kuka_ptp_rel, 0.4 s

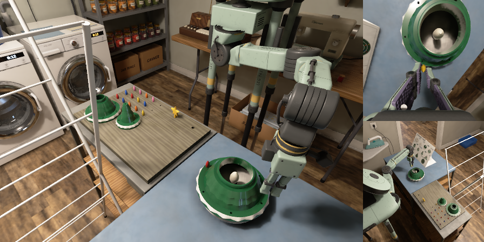R joints -75 103 86 64 -101 -100 76, 695 419 129, 0 -1 -100, -91 -41 1, 11. Torso joints 604. Base. Camera 1077 446 591, -59 -49 -63, -64 77 1

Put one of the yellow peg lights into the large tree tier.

PTP_REL {A1 0.17, A2 -1.41, A3 0.41, A4 -0.37, A5 1.19, A6 0.85, A7 0.45}
GRIP(5.9)
